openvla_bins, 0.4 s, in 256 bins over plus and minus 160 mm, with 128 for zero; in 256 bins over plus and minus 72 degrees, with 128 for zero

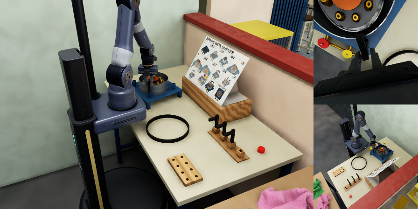R -50 -128 1738, 2 84 54, 98 9 -18, 26. Base. Camera 965, -2 -85 -53

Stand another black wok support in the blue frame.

133 99 104 128 125 126 60 128 128 128
